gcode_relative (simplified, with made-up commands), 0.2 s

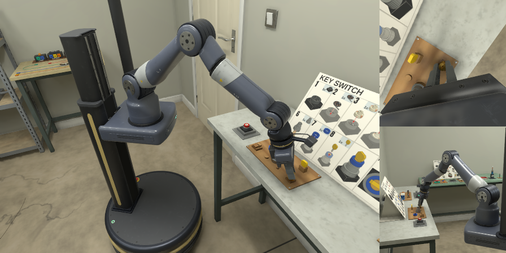R 665 -235 838, 34 -5 -94, -15 -99 0, 17. Base. Camera 492 -856 1417, -21 81 -55, 97 22 -6

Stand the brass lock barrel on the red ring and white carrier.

G91 G1 X0.4 Y-0.8 Z4.9 A0.0 B0.0 C0.0 S9.2
